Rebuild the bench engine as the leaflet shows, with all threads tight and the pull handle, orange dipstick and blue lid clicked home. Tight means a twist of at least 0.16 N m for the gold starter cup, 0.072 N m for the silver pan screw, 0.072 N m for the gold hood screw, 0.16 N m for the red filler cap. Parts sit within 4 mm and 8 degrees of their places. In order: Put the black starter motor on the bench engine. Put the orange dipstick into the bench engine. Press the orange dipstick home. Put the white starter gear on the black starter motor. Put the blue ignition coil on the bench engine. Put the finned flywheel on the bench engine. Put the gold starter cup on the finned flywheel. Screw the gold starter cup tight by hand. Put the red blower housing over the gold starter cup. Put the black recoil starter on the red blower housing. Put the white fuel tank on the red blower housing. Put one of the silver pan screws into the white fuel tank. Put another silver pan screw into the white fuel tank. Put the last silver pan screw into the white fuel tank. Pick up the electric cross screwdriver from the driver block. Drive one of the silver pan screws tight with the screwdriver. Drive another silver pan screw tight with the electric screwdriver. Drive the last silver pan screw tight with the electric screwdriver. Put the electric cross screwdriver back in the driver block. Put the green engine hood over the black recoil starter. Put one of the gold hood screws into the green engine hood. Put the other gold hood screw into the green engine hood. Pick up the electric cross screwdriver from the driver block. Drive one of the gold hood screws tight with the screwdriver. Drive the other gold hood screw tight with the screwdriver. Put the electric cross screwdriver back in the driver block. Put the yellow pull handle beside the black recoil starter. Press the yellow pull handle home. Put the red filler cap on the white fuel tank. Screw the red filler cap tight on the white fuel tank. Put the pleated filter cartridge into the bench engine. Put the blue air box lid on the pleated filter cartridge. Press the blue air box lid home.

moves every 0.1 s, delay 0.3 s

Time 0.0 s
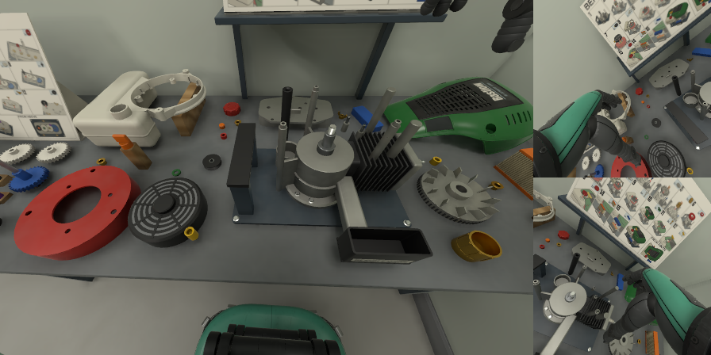C554 R547512307500600500506500600096t515488623i521606624m504606625r487607622l472604602e614502246 L458497307501600500494500400096t515512623i521394624m504394625r487393622l472396602e389495257 E503535

hold
E498490
E493466
E486432
E480400
E475380
E475377
E478392
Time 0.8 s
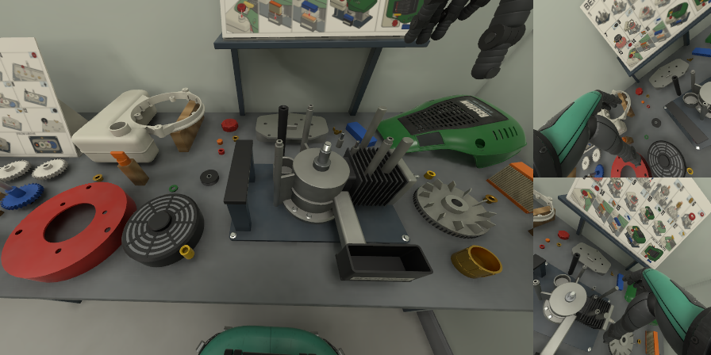C548 R545514306500600500503500600096t515488623i521606624m504606625r487607622l472604602e613504247 L457500304501600500496500400096t515512623i521394624m504394625r487393622l472396602e388497253 E502529

E484422
hold
hold
hold
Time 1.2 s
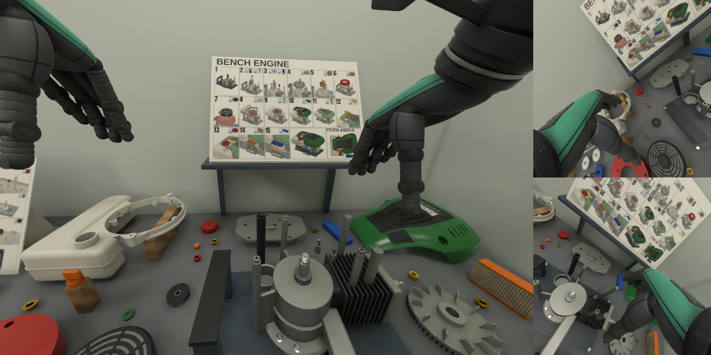C519 R538525307500600500494500600096t515488623i521606624m504606625r487607622l472604602e611515254 L450511297501600500505500400096t515512623i521394624m504394625r487393622l472396602e386509240 E496500

hold
hold
hold
hold
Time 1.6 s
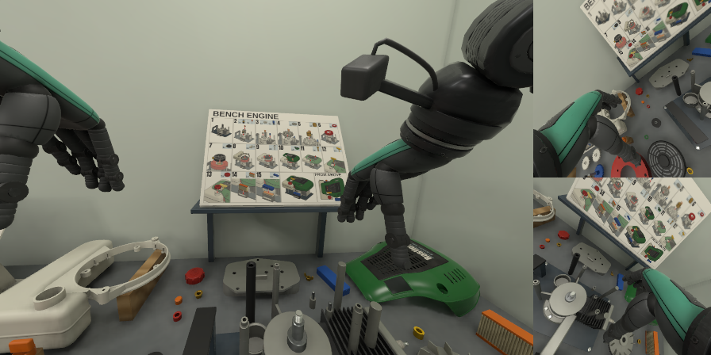C511 R535529309500600500491500600096t515488623i521606624m504606625r487607622l472604602e610519258 L448514296501600500508500400096t515512623i521394624m504394625r487393622l472396602e386512237 E494492

E493504
E471514
E438529
E404545
E377557
E363563
E364563
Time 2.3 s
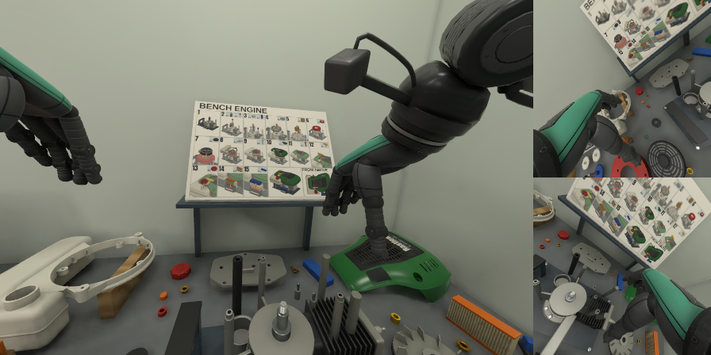C513 R528528312500600500482500598096t515488623i521606624m504606625r487607622l472604602e607518268 L441514291501600500517500401096t515512623i521394624m504394625r487393622l472396602e385511226 E489494

E380555
E409542
E446525
hold
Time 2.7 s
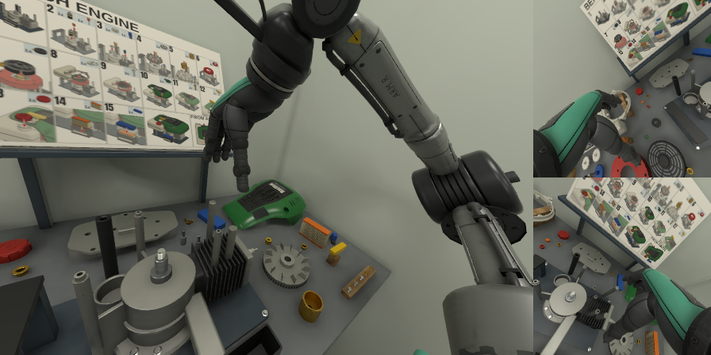C522 R480524315500600500435500576096t515488623i521606624m504606625r487607622l472604602e571514317 L416510254501600500564500423096t515512623i521394624m504394625r487393622l472396602e400507170 E458508

hold
hold
hold
hold
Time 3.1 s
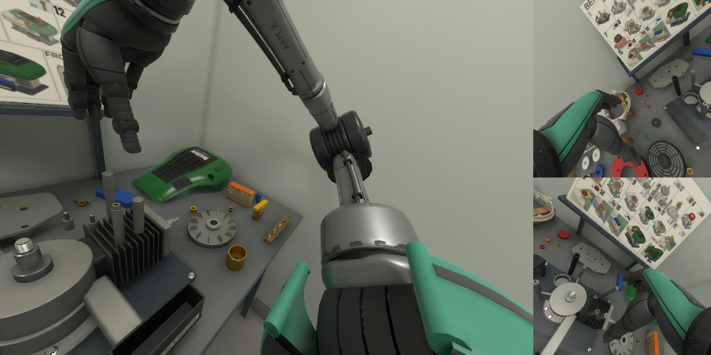C526 R453523305500600500415500552096t515488623i521606624m504606625r487607622l472604602e539513335 L411508227501600500585500447096t515512623i521394624m504394625r487393622l472396602e422506142 E440517

hold
E501500
E512499
E533498
E560496
E589493
E615491
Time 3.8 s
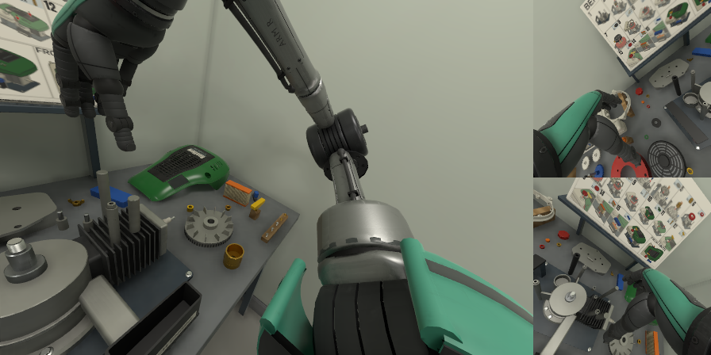C526 R453523305500600500415500552096t515488623i521606624m504606625r487607622l472604602e539513335 L411508227501600500585500447096t515512623i521394624m504394625r487393622l472396602e422506142 E440517

E637490
E655489
E668488
E676487
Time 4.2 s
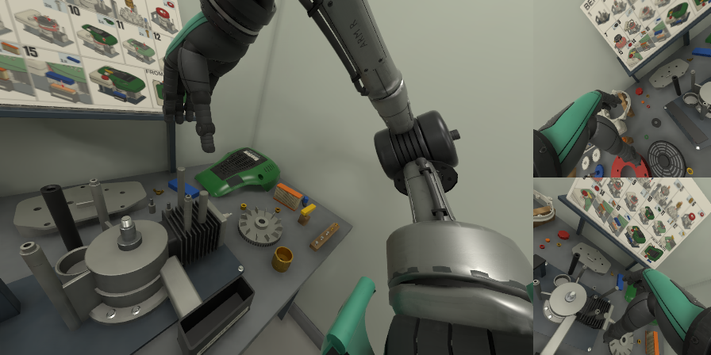C529 R481521315500600500436500577096t515488623i521606624m504606625r487607622l472604602e571511316 L416507255501600500563500423096t515512623i521394624m504394625r487393622l472396602e399505171 E458515

E677487
E673487
E663488
E648489
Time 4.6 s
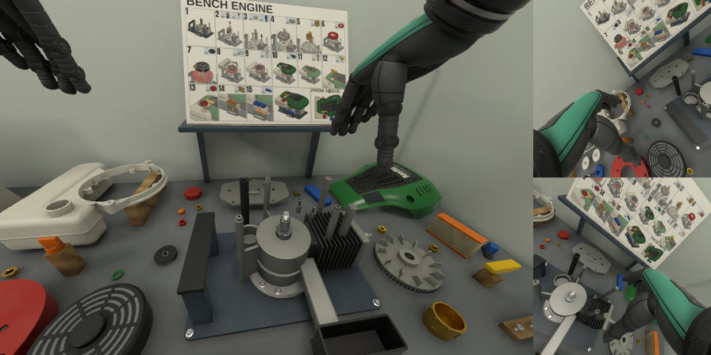C532 R532520310500600500487500599096t515488623i521606624m504606625r487607622l472604602e609510262 L445506294501600500512500401096t515512623i521394624m504394625r487393622l472396602e385503233 E492513

E627491
E602492
E574495
E544497
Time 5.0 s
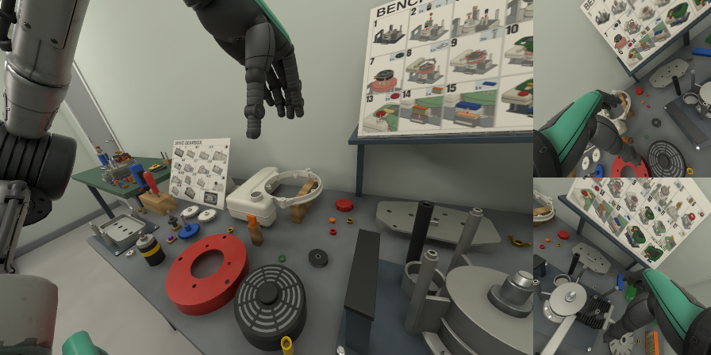C525 R579522268500600500554500584096t515488623i521606624m504606625r487607622l472604602e606512182 L502508312500600499445500417096t515512623i521394624m504394625r487393622l472396602e416506304 E534510

hold
hold
hold
hold
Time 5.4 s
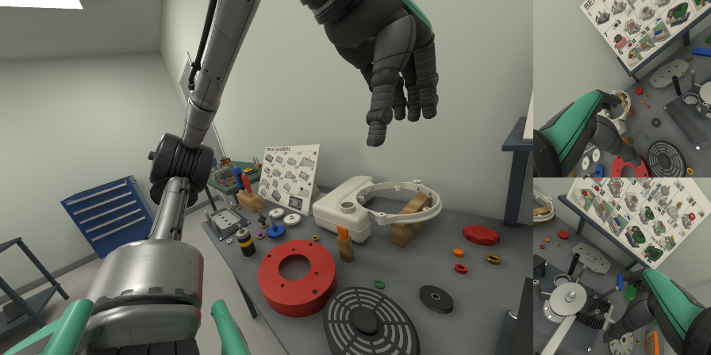C517 R588525229500600500586500552096t515488623i521606624m504606625r487607622l472604602e576515140 L538511302500600499414500449096t515512623i521394624m504394625r487393622l472396602e458509332 E560508

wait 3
E486506
E460518
E426533
E394548
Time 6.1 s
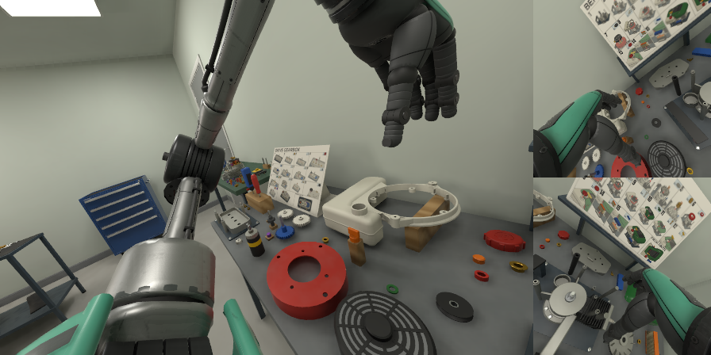C517 R588526227500600500587500549096t515488623i521606624m504606625r487607622l472604602e573516138 L540511301500600499413500451096t515512623i521394624m504394625r487393622l472396602e461509333 E561508

E370559
E357564
E358564
E372557
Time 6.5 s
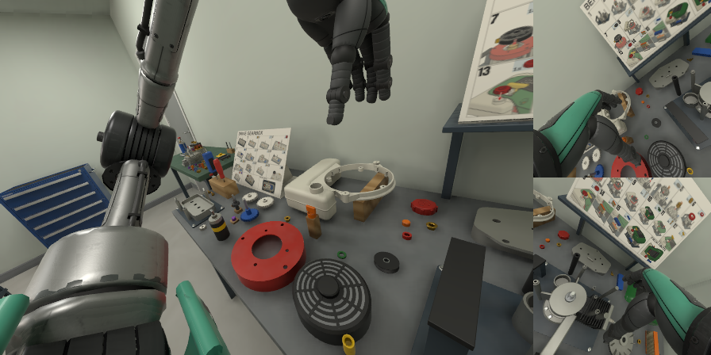C527 R586522249500600500572500569096t515488623i521606624m504606625r487607622l472604602e594512159 L521507310500600499427500431096t515512623i521394624m504394625r487393622l472396602e436505321 E547514

E398546
E434530
hold
hold
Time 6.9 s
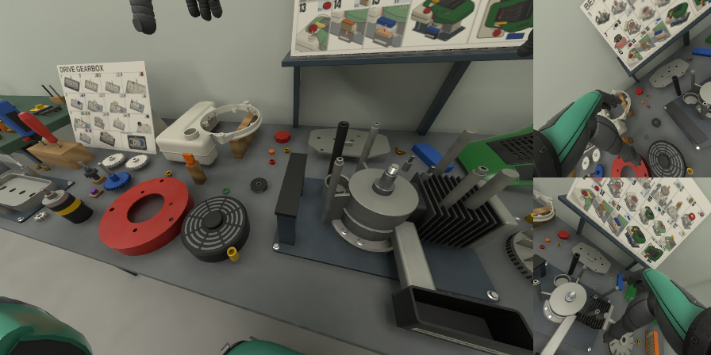C548 R560514296500600500522500598096t515488623i521606624m504606625r487607622l472604602e615504225 L472499311501600500477500403096t515512623i521394624m504394625r487393622l472396602e395497274 E513529

hold
hold
hold
hold
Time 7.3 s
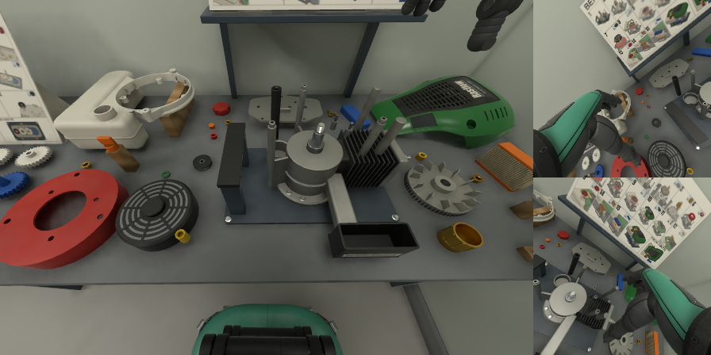C555 R543512309500600500501500600096t515488623i521606624m504606625r487607622l472604602e613502251 L455497305501600500498500400096t515512623i521394624m504394625r487393622l472396602e387495252 E501535

hold
R499500499500500501500
R498500499499500503500
R495500497499501506500
R491501495498502511500
R487501493496503515500 L500499499
R485500491495504519500e506513499
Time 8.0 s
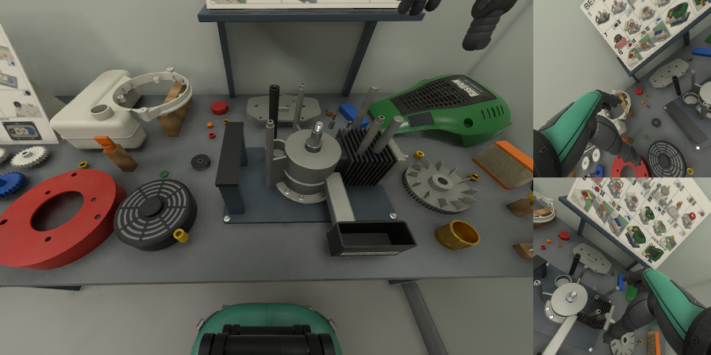C555 R542512309498600500500500600096t515488623i521606624m504606625r487607622l472604602e613502252 L454497305501600500499500400096t515512623i521394624m504394625r487393622l472396602e387495252 E500535

R483497488493505523500e507515498
R481495486491506527500e509517495
R480490483488508531500e510517492
R480486481485509533500e511518490
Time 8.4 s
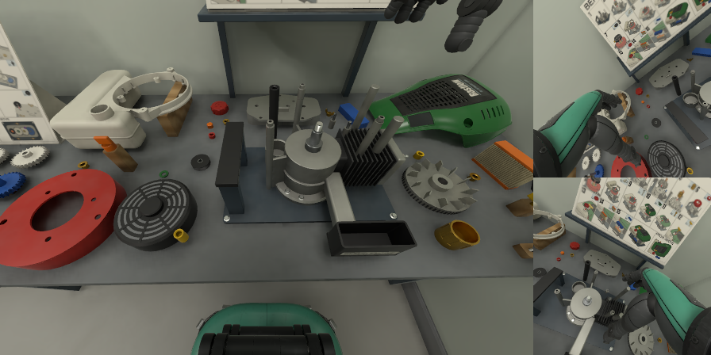C555 R536512306478597496504505600096t515488623i521606624m504606625r487607622l472604602e615505251 L454497305501600500499500400096t515512623i521394624m504394625r487393622l472396602e387495252 E500535

R482481479482511535500e511518488
R485477478478512537500e512519484
R488471478475512539500e512519482
R492467478471513540500e511518481
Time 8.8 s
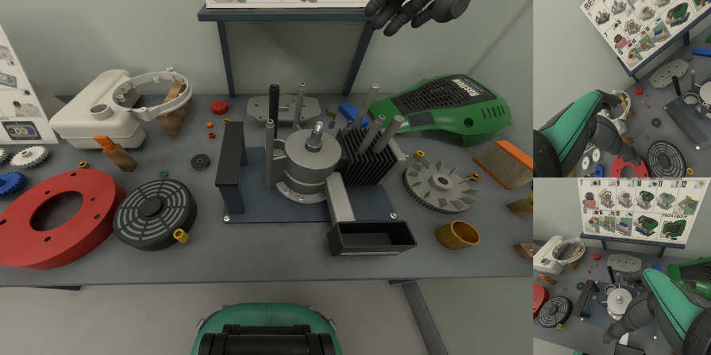C555 R526507299438577486508524597096t515488623i521606624m504606625r487607622l472604602e618512248 L454497305501600500499500400096t515512623i521394624m504394625r487393622l472396602e387495251 E500535

R497463479466513540500e511515477
R501461480462512540500e510513474
R505460482458511541500e509511472
R508460485454508542500e508508470
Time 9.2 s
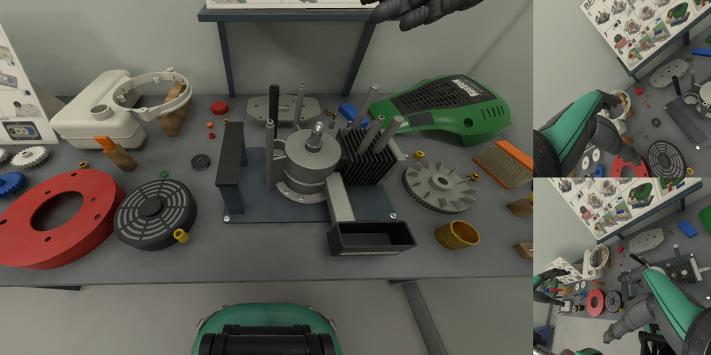C555 R520494290405525482501560580096t515488623i521606624m504606625r487607622l472604602e623520241 L454497305501600500499500400096t515512623i521394624m504394625r487393622l472396602e387495251 E500535

R511463492452505540500
R513469499454502537500
R514475509459500534500e502497478
R515480519464500531500e500498487
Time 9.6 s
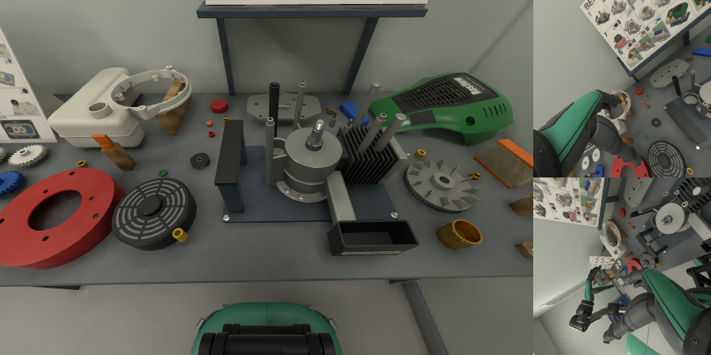C555 R521477283405469499471586543096t515488623i521606624m504606625r487607622l472604602e626523229 L454496304501600500499500400096t515512623i521394624m504394625r487393622l472396602e387494251 E500535

R518484528467501529500e500498494
R521491536468503529500e499501498
R523493540465505529500e498481484 Le501500500
R522498540461506529500e497474481
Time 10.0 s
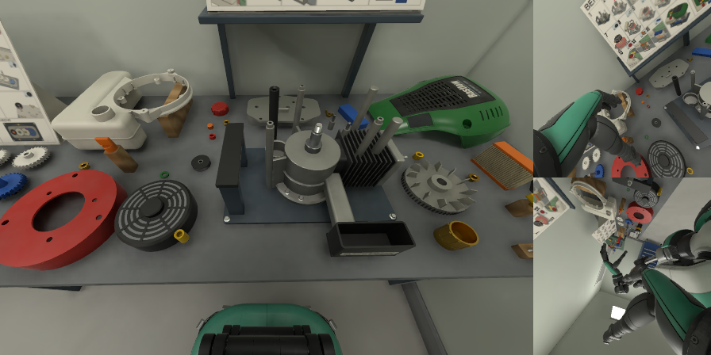C555 R528463288436434539425565487096t515488623i521606624m504606625r487607622l472604602e627524222 L454498305501600500499500400096t515512623i521394624m504394625r487393622l472396602e387495252 E500535

R521500543451506534500e494465483
R516506546440507540500
R509517542437506541500
R501524528446505535500
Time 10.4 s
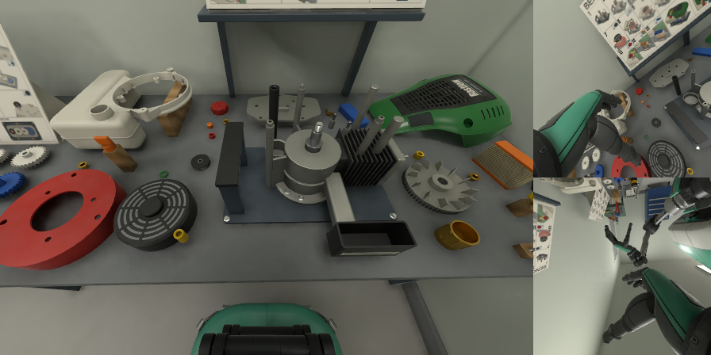C555 R538460301462437567408526472096t515488623i521606624m504606625r487607622l472604602e626522218 L454497305501600500499500400096t515512623i521394624m504394625r487393622l472396602e387495251 E500535

R496525516454505531500
R491529508456506529500e492477503
R486532503459507526500e492479505
R484533498462507523500e492481506
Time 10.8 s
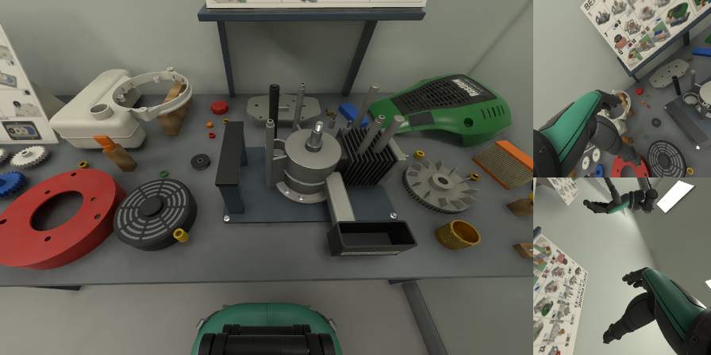C555 R544466317488487598409463484096t515488623i521606624m504606625r487607622l472604602e623507214 L454497304501600500499500400096t515512623i521394624m504394625r487393622l472396602e387495251 E500535

R483533495465507520500e491482507
R483530492469507517500e492483507
R484528490472507514500e492485508
R486525489476507511500e493488507
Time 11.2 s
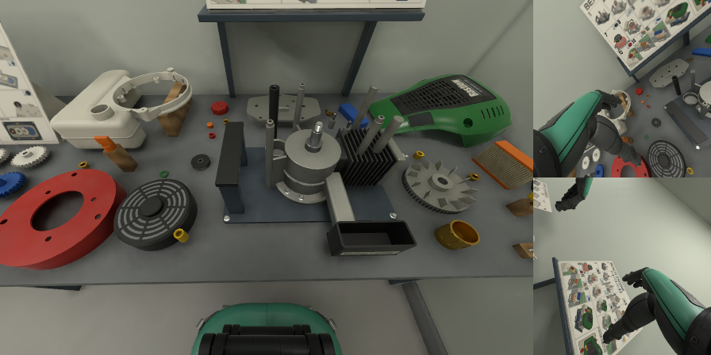C555 R539483320488550586435431531096t515488623i521606624m504606625r487607622l472604602e620498216 L454497305500600500499500400096t515512623i521394624m504394625r487393622l472396602e387495251 E500535

R488522490480506508500e494491507
R490517491484505506500e495493506
R493512492488504505500e496494504
R495507494493503503500e498496503
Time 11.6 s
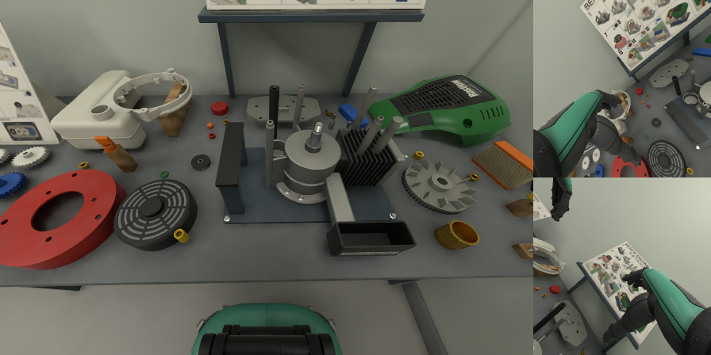C555 R532497315482578560455439565096t515488623i521606624m504606625r487607622l472604602e617492219 L454497305501600500499500400096t515512623i521394624m504394625r487393622l472396602e387495251 E500535

R498503497497501501500e499498502
hold
hold
hold
